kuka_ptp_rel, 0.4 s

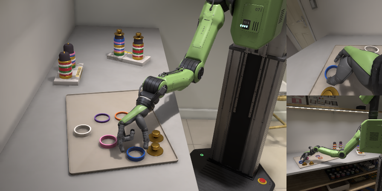R joints 35 -2 68 -49 55, 742 -115 835, 44 52 -74, 76 -65 0, 40, tips 15 9 124, 15 85 126, 6 44 73, -10 40 65. Torso joints 657. Base. Camera 1401 349 1450, -74 -49 -47, -57 82 5

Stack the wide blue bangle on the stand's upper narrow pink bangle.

PTP_REL {A1 -0.24, A2 0.04, A3 -2.71, A4 2.94, A5 0.01}
GRIP(41.7)
SET_thumb({thumb_x 0.1, thumb_y -1.8, thumb_z 0.0})
SET_index({index_x 0.0, index_y 0.3, index_z -1.0})
SET_middle({middle_x 0.0, middle_y 0.3, middle_z 1.1})
